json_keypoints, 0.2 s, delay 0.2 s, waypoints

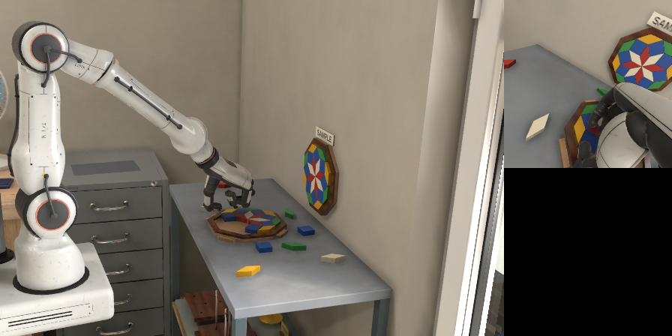R 551 126 34, 1 22 -98, 100 -1 1, 17, tips 24 39 155, 24 94 156, 9 62 105, -14 57 93, -31 55 85. Base. Camera -21 -1311 618, 39 87 -28, 92 -40 3
{"arm": {"points": [549.4, 99.8, 151.1, 531.9, 126.0, 33.8, 569.4, 125.7, 34.2], "thumb": [24.1, 39.5, 154.7], "index": [24.1, 94.4, 156.3], "middle": [9.0, 62.1, 105.3], "ring": [-14.4, 56.8, 93.4], "little": [-30.6, 55.4, 84.6]}, "base": [0.0, 0.0, 0.000]}

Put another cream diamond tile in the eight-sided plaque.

{"arm": {"points": [550.9, 124.0, 153.9, 530.0, 145.1, 36.5, 560.8, 153.2, 36.8], "thumb": [24.1, 41.3, 153.6], "index": [24.5, 90.0, 155.0], "middle": [9.0, 61.5, 103.1], "ring": [-14.4, 56.9, 91.8], "little": [-29.6, 56.0, 81.7]}, "base": [0.0, -0.1, 0.000]}
